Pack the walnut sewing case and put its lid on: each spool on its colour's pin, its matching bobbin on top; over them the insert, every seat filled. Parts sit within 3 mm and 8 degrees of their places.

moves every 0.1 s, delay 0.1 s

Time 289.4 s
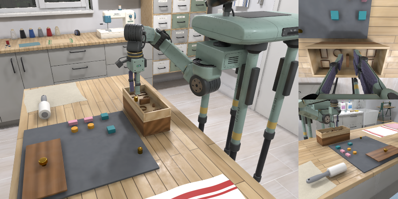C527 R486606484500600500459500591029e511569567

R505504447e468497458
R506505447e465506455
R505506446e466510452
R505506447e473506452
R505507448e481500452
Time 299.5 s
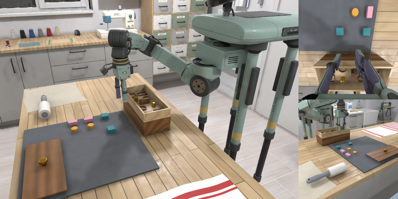C527 R472610475501600500459500591040e497575556

R453520490e482514480
R453522489
R457522490
R461520492
R471516494
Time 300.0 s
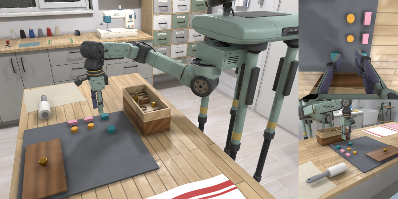C527 R447619469501600500459500591040e488582544

R481512495
R490507497
hold
hold
hold
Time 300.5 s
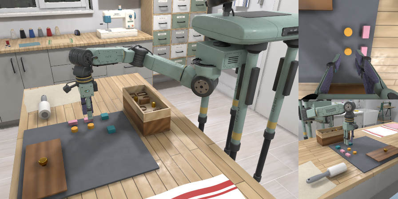C527 R436626466500600500459500591040e485584539

hold
R500507500
R501515499
R501521499
R500523500
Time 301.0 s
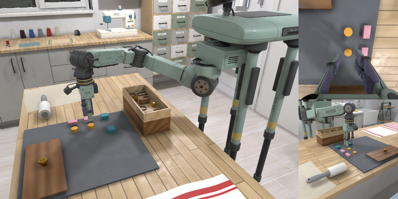C527 R436629466500600500460500591040e485586540

R500521500
R500516500
R500509500
hold
hold
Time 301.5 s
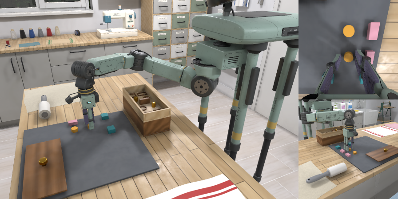C527 R436638466500600500459500591040e484590541

hold
R500500500500500500479
hold
hold
hold
hold
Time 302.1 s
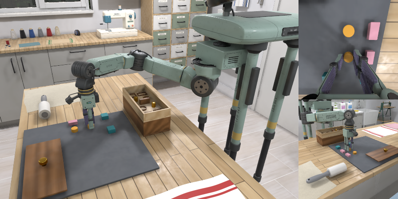C527 R436638466500600500459500591029e484590541

hold
hold
hold
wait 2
R502491501
R506482501
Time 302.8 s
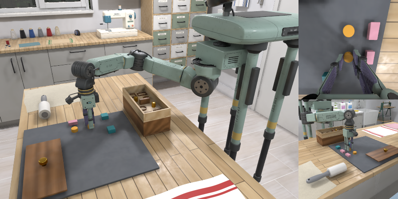C527 R436638466500600500459500591026e485590541

R518475503
R530473506
R540472508
R545473508
R548473508e515488519
